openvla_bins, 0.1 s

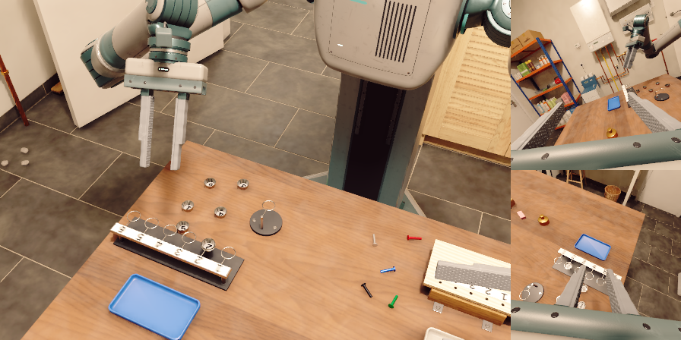R -161 -15 866, -9 99 9, -99 -10 7, 41. L 228 162 603, -96 -13 23, 26 -45 86, 128. Camera 785, -1 -70 -71

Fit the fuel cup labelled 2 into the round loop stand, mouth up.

138 139 127 139 136 131 63 128 128 128 128 128 128 255
